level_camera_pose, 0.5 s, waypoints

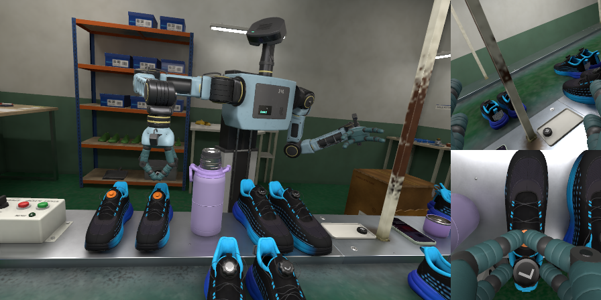R -171 224 637, 0 100 0, -99 0 -13, 0, tips 19 -8 130, 19 5 130, -19 21 131, -19 -21 131. L 550 113 925, -33 6 -94, -88 33 34, 112, tips 19 66 131, 19 -66 131, -19 -66 131, -19 66 131. Base. Camera 399, 2 21 98, 100 -9 0
R457556409500600500401500487000t500500500i500500500m500500500r500500500 L637528481467506406412533534112t500500500i500500500m500500500r500500500 B500500500

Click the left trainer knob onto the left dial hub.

R458568405501600499401501487000t500502499i500497499m500495498r500505498 L638528481467506406412533534112
